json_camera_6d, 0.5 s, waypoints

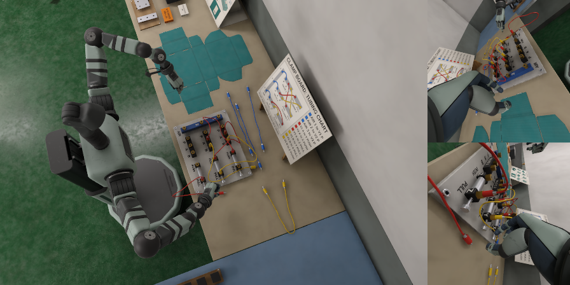R 18 227 1538, 55 19 81, 3 -98 21, 13, tips 13 22 105, 13 58 105, 6 37 62, -8 34 56. L -185 -260 1614, 3 34 94, -72 -64 26, 13, tips 12 -22 104, 13 -57 106, 6 -37 62, -8 -34 55. Base. Camera 2408, -4 -34 -94
{"right": {"position": [0.018, 0.227, 1.538], "rotation": [-0.833, 0.093, 0.546, 0.028, -0.977, 0.210], "gripper": 0.013, "thumb": [0.013, 0.022, 0.105], "index": [0.013, 0.058, 0.105], "middle": [0.006, 0.037, 0.062], "ring": [-0.008, 0.034, 0.056]}, "left": {"position": [-0.185, -0.260, 1.614], "rotation": [-0.693, 0.685, -0.226, -0.720, -0.643, 0.259], "gripper": 0.013, "thumb": [0.012, -0.022, 0.104], "index": [0.013, -0.057, 0.106], "middle": [0.006, -0.037, 0.062], "ring": [-0.008, -0.034, 0.055]}, "base": [0.000, 0.000, 0.000]}

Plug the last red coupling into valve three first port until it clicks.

{"right": {"position": [0.029, 0.246, 1.593], "rotation": [-0.668, 0.302, 0.680, -0.095, -0.941, 0.325], "gripper": 0.013, "thumb": [0.013, 0.022, 0.105], "index": [0.013, 0.058, 0.105], "middle": [0.006, 0.036, 0.062], "ring": [-0.008, 0.034, 0.056]}, "left": {"position": [-0.185, -0.261, 1.613], "rotation": [-0.693, 0.685, -0.227, -0.721, -0.643, 0.259], "gripper": 0.013, "thumb": [0.012, -0.022, 0.104], "index": [0.013, -0.058, 0.105], "middle": [0.005, -0.037, 0.062], "ring": [-0.008, -0.034, 0.055]}, "base": [0.000, 0.000, 0.001]}
